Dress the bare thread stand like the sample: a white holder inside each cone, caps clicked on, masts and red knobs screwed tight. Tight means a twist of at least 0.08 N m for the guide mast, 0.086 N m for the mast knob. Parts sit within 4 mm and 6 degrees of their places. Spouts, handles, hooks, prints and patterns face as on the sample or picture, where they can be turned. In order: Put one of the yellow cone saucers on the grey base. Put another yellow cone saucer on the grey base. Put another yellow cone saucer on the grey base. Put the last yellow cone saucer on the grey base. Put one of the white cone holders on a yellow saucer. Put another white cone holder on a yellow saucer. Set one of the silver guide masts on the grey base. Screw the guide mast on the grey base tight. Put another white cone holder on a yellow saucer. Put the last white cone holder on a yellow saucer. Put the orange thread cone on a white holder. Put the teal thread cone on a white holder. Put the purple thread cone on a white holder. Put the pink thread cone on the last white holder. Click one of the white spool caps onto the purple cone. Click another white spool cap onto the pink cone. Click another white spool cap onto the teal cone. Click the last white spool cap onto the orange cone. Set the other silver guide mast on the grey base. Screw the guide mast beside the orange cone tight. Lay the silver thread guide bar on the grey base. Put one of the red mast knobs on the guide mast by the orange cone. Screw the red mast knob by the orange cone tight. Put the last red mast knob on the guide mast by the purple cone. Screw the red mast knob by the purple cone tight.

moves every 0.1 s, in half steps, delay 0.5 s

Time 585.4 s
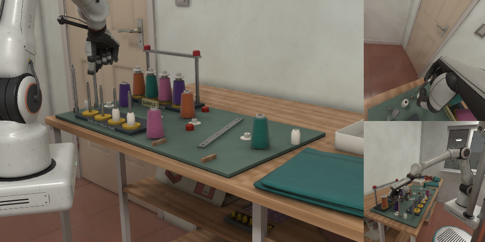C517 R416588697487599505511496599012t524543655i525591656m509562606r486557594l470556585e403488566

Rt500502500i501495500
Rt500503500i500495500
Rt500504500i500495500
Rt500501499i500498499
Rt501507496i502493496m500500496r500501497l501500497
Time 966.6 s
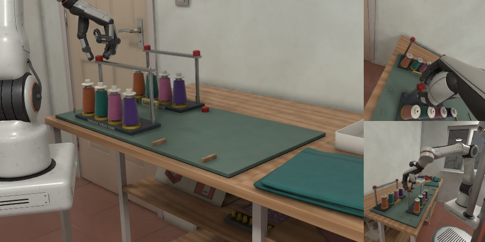C517 R425567676501600499591499541034t521539677i534594678m509593678r486557594l469555584e395484556

R500500498
R500500498
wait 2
Rt500503500i500498500m500498500
Rt500508500i500492500m500492500
Rt500512500i500489500m500488500
Rt500501500i499499500m499500500
Rt501506498i499498499m499499499r500500499l501500499
Rt502515495i498494498m499495497r500500496l501501496
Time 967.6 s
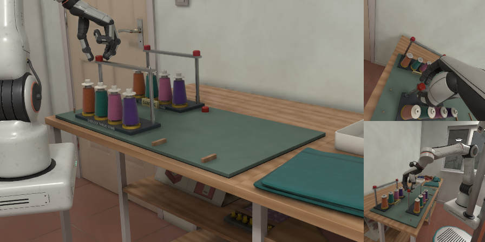C517 R425567676501600500591499540034t521539677i534594678m509593678r486557594l469555584e395484556

Rt502519494i499491497m500492496
Rt502514496i499493498m500495498r500500496l501501496
Rt502515496i499492498m500494498r500500496l501501497
Rr500500496l501501497
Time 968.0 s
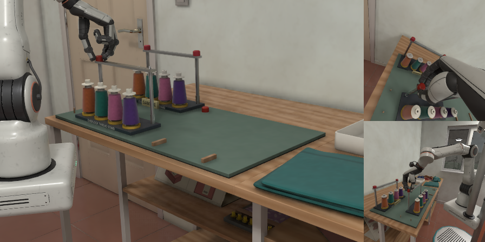C517 R425567676501600500591499540020t521545677i534587678m509586678r486557594l469555584e395484556

R500498498500502500500t502516495r500501496l500501497
R500498498500506500500t502517495i498492497r500501496l500501497
R500498498500512502500i498491497r499501496l500501497
R500498500500532502500m500494497r499501496l500501497
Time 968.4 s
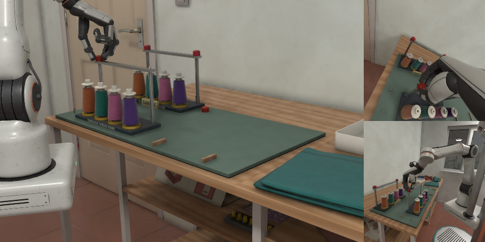C517 R425567676501600499591499540017t521547676i534587678m509585676r486557589l470556580e395484556

R498498500500554500500t503518495m500493497l500501497
R498498500500566500500t504519494i498490497r500502498
R500498498500572500500t506521493m499490496
R500498498498574500500i498490496r500502499
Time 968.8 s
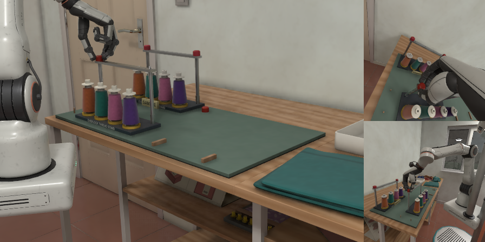C517 R425567676501600500593499538017t521547676i534587678m509585677r486558584l470558576e395485557

R500498500498570500500
R500498498498546502500t508521493
Rt510520494
R500498496
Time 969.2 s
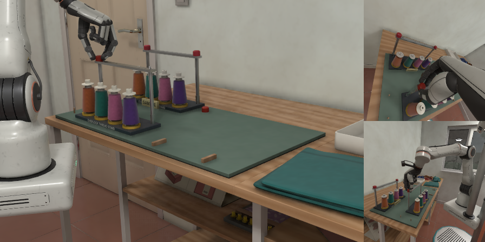C517 R424567676500600500600500505017t518548676i534586678m509586677r486559580l469559573e394488566

Rt511520494i497490497
Rt508515496i498492498m500493497
Rt503505499i499497499m500498499
Rt500499500i500500499m500501500
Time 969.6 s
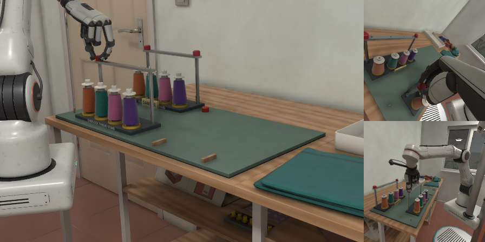C517 R424567676501600500592500460015t515549675i534585677m508585677r486561579l469559572e394496581

Rt500499500i500501500m500501500
R502498498500500500500t500499500i500502500m500502500
R502498498500496500500t500498500i500502500m500502500
R500498498500488500500t501494500i500505500m500506500r500499502l500499502
R500498496500460500500t504493500r500496505
R500498496500430500500t504495501m501504501r500497508l501497507
R498496496502416500500t504498501i499501501m501502501l501498504
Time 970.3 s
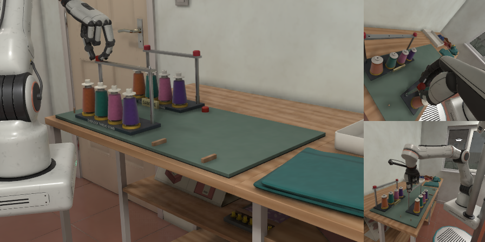C517 R424567676500600500591500459019t516547676i535588677m508586677r486561579l469559572e394496581

R498496496502410500500r500500504l501497505
R500496496504430500500r500500503l501498504
R500496496504466500500r500500503
Rr500500503l501500503
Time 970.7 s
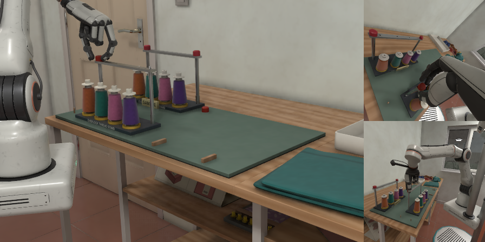C517 R425567676500600499598500479031t518540676i534593677m508592677r486558583l469558574e394494577

Rr500500503
R500498498r500500503l500501502
Rt500506500i500493500m500494500l500501502
Rt500512500i500488500m500488500
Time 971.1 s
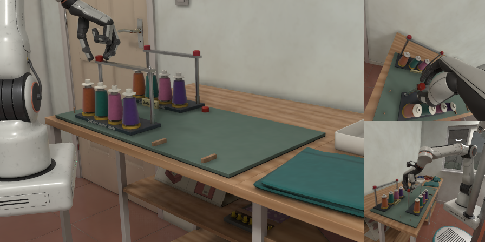C517 R424567676500600499594500535033t521539677i534593678m509593678r486557590l470554582e395485558

Rt500503500i500498500m500499500
Rt501507498i499497498m500498498r500500498l500500498
Rt502518493i498491496m499493495r500500496l501500496
Rt503525491i498486495m499488495r500500496
